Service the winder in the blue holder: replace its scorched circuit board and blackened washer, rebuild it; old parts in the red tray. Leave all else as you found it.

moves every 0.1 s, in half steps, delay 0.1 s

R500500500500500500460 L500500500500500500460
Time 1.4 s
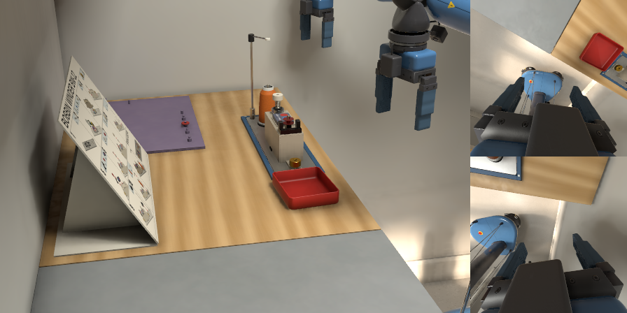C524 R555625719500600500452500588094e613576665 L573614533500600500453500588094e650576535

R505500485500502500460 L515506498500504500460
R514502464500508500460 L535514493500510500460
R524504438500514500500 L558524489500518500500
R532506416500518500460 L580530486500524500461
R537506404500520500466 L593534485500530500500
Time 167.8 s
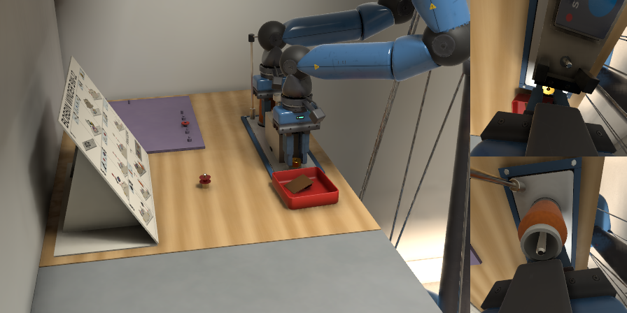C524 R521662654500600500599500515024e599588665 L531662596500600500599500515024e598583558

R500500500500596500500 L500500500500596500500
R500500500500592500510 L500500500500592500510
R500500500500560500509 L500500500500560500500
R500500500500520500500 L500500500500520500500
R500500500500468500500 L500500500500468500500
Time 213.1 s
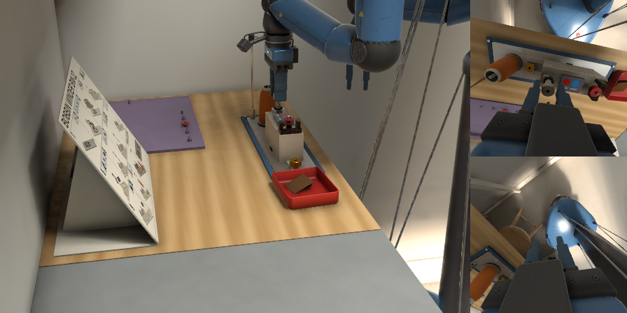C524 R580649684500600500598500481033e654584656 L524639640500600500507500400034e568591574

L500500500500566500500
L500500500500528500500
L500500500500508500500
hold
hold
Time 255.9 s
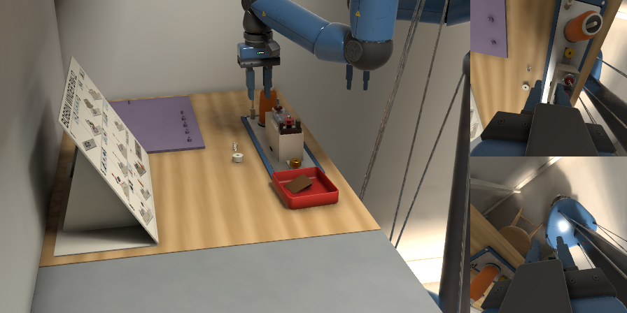C524 R580649684500600500598500481033e654584656 L509638636500600501599500517029e565591578

L441576474
L450574478498502501500
L468562484
L484546493
L496526498
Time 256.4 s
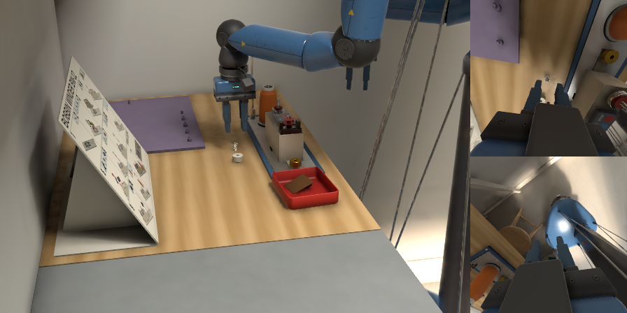C524 R580649684500600500598500481033e654584656 L497657630501600500599499516029e559591581

L500508500501500502500
L500500500
hold
L500502500
L500518500
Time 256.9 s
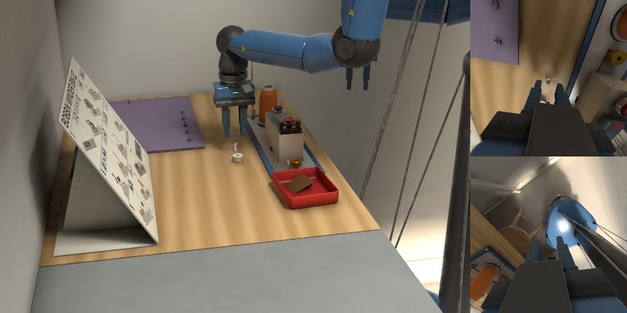C524 R580649684500600500598500481033e654584656 L496659630500600500599500516029e559591581

L500536500
L500540500
L500532500
L500516500
L500504500
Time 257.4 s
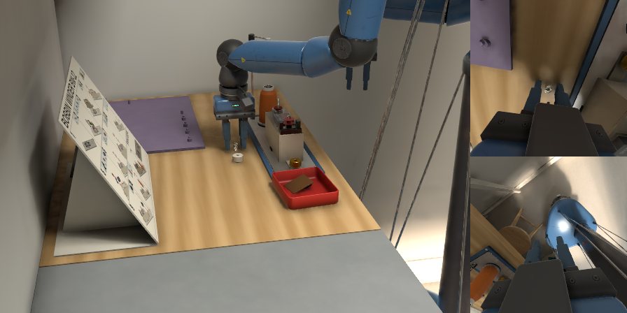C524 R580649684500600500598500481033e654584656 L496667630500600500599500516029e558590582

hold
L500500500500500500496
hold
L500500500500500500496
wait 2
L500498500500500500496
hold
L500500500500500500496
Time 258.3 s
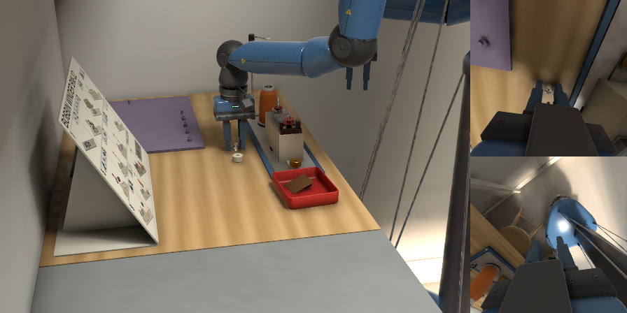C524 R580649684500600500598500481033e654584656 L496668630500600500599500516025e558590582

hold
hold
L500498500500500500496
hold
L502500499500500500496
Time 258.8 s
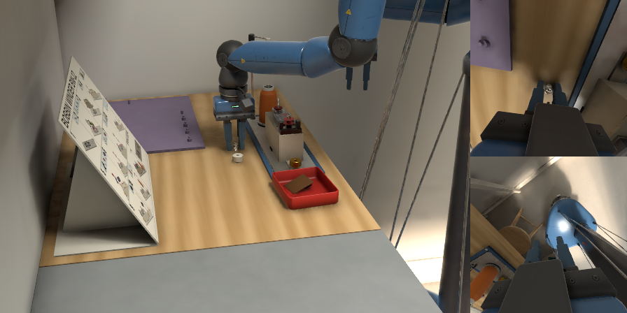C524 R580649684500600500598500481033e654584656 L496667630500600500599500516021e558590582

hold
L500500500500500500496
hold
L500500500500500500496
hold
L500500500500500500496
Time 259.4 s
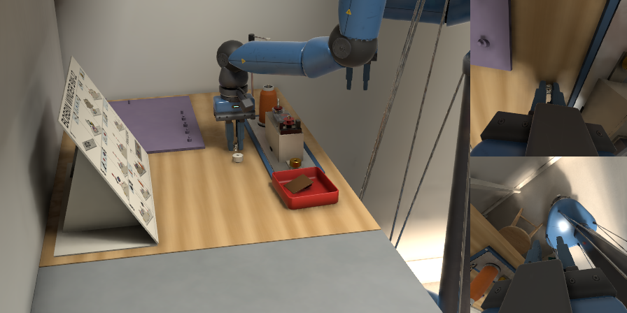C524 R580649684500600500598500481033e654584656 L496668630500600500599500516014e558590582

hold
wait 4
L500474500500500500505
L504448502
L518430508
L534420515500500500500
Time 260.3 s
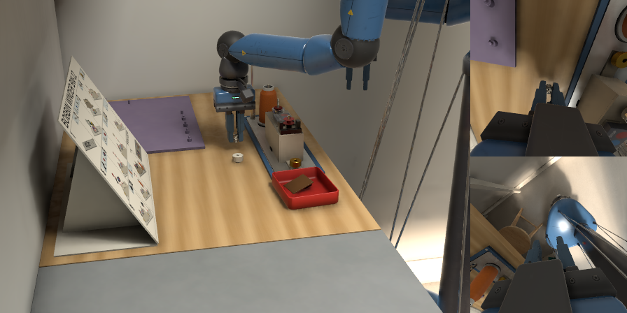C524 R580649684500600500598500481033e654584656 L497660631500600500599500516013e559590582

L545412518
L549412520
L545422518
L537436516
L529458513
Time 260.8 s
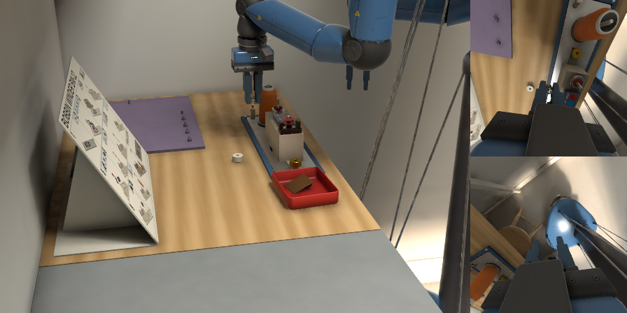C524 R580649684500600500598500481033e654584656 L509637635499600501599501516013e564591578

L527478510
L536494509
L546506512
L550512515
L545510513
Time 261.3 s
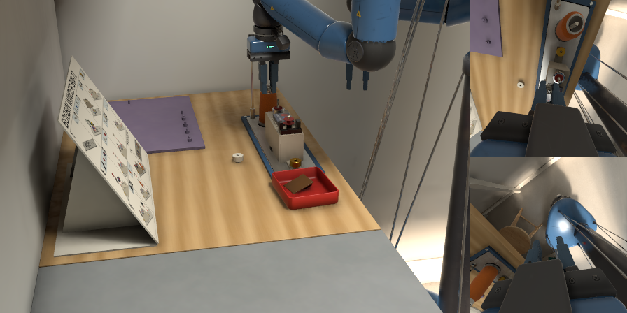C524 R580649684500600500598500481033e654584656 L519634639500600500599500516013e566591577

L526506505
hold
L500500500
hold
L500500500
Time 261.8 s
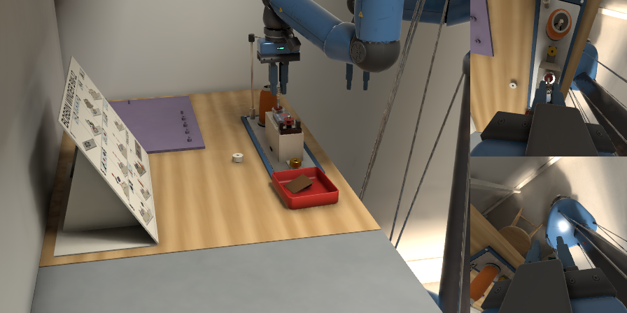C524 R580649684500600500598500481033e654584656 L523636640500600500599500516013e567591574

L500506500
L500512500
L500514500
L500510500
L500508500
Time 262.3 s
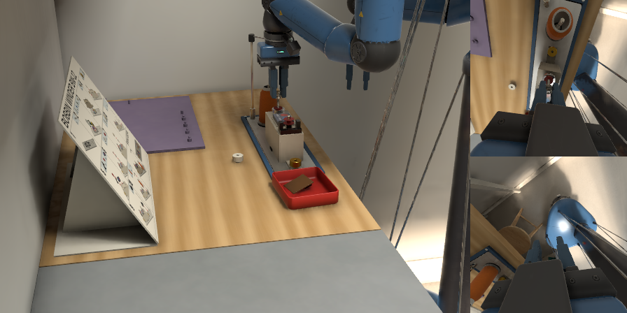C524 R580649684500600500598500481033e654584656 L523638640500600500599500516013e568591574

L500506500
hold
hold
L502510499
L500520500
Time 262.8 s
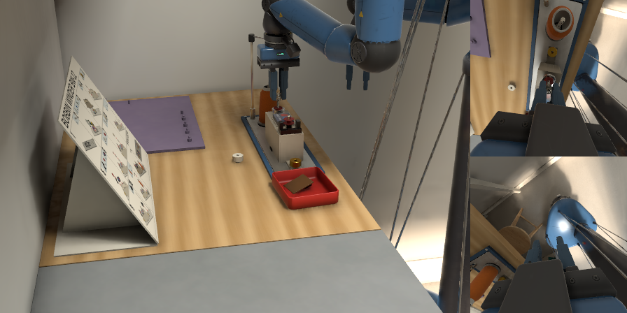C524 R580649684500600500598500481033e654584656 L523639640500600500599500516013e568591574

L500522500
L500518500
L502514499
L500508500
hold
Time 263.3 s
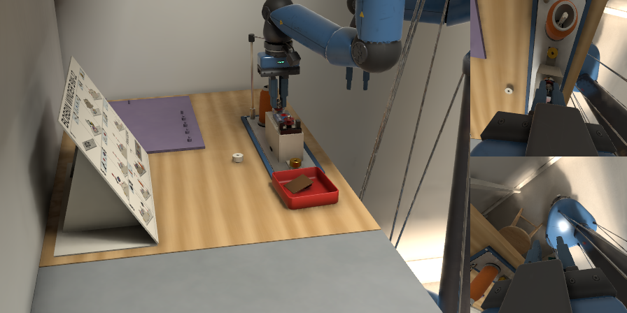C524 R580649684500600500598500481033e654584656 L523644640500600500599500516013e568591574

L500506500
hold
hold
L500502500500500500490
L500498500500500500511
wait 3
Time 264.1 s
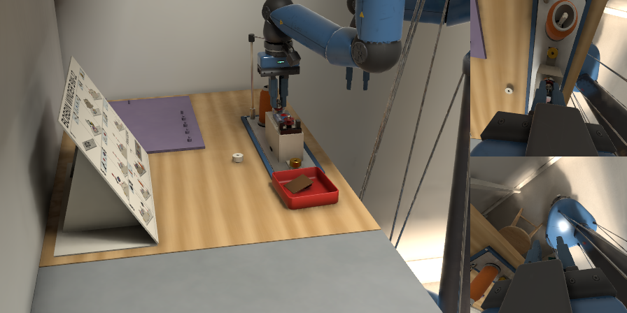C524 R580649684500600500598500481033e654584656 L523644640500600500599500516013e568591574

hold
hold
hold
hold
L500480500
L500460500
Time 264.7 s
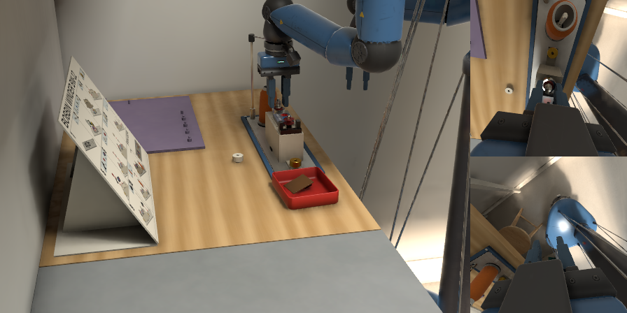C524 R580649684500600500598500481033e654584656 L523643640500600500599500516024e568591574

L499454498
L496462493500500500512
L486478485
L476494475
L462504459499500498500
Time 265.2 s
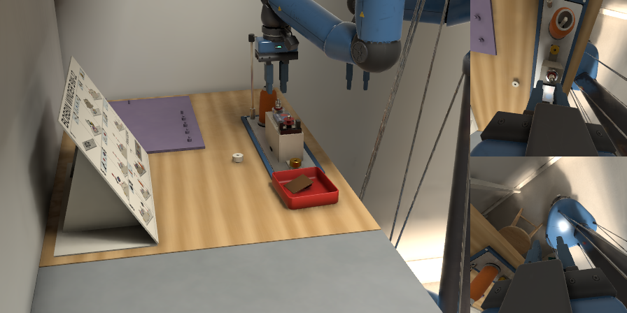C524 R580649684500600500598500481033e654584656 L521634638500600501599500516024e568591574

L452512445
L446526439
L444540440
L445552446
L450562450
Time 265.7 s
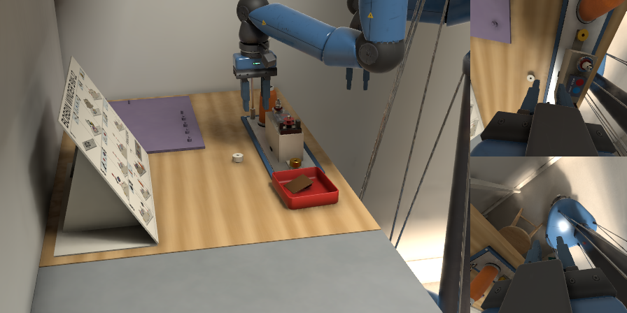C524 R580649684500600500598500481033e654584656 L508641623501600501599499516036e569591573

L455564454
L462560462499500503500
L474550476
L488540488
L497522495
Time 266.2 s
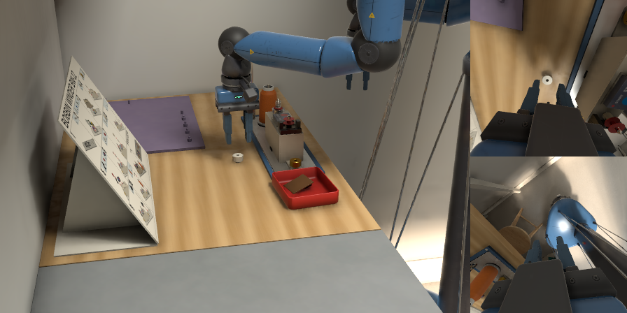C524 R580649684500600500598500481033e654584656 L498657613501600501599499516036e568591575

hold
L500500500
hold
L500504500
L500520500
L500536500
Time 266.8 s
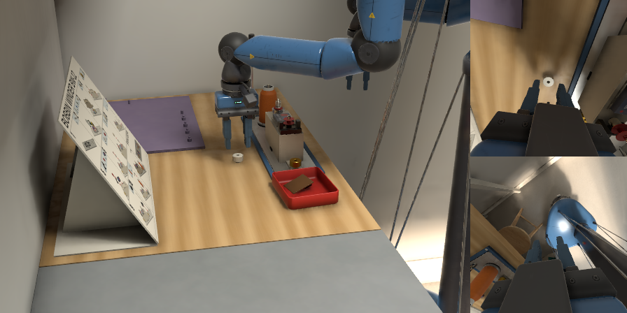C524 R580649684500600500598500481033e654584656 L498659613500600500599500516036e568591575

L500538500
L500532500
L500518500
hold
hold
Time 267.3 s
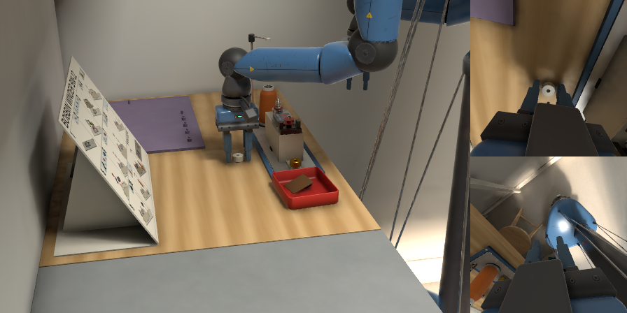C524 R580649684500600500598500481033e654584656 L498668613500600500599500516036e566591575

L502498499500500500464
hold
hold
hold
hold
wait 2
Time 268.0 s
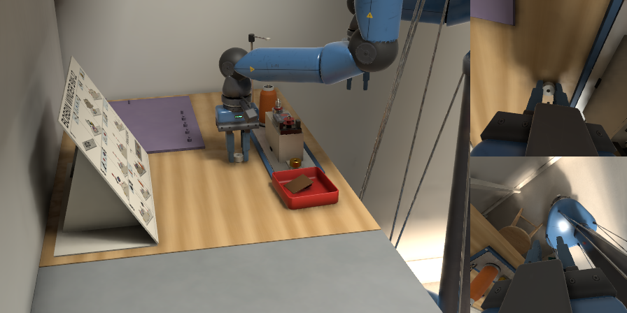C524 R580649684500600500598500481033e654584656 L498667613500600500599500516024e567591575

hold
L500480500
L501458502
L511440510
L522432522
L532426530
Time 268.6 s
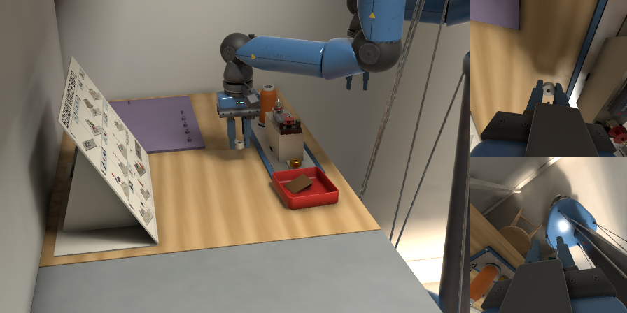C524 R580649684500600500598500481033e654584656 L499657614500600500599500516024e568591574

L536426537
L541428543499500498500
L546434547
L548450551
L550468554
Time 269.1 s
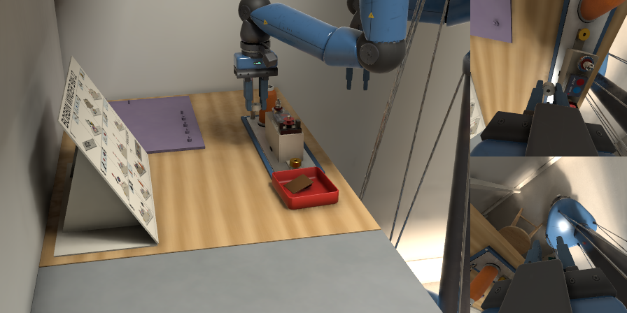C524 R580649684500600500598500481033e654584656 L510638625499600500599501516024e570591573

L548486555
L545498553
L537504543502500499500
L528504532
L516502519
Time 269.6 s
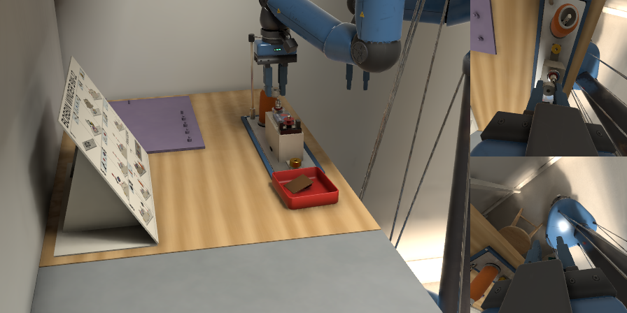C524 R580649684500600500598500481033e654584656 L522636639500600500599500516024e568591574

L506500506
hold
hold
L500506500
L499512498
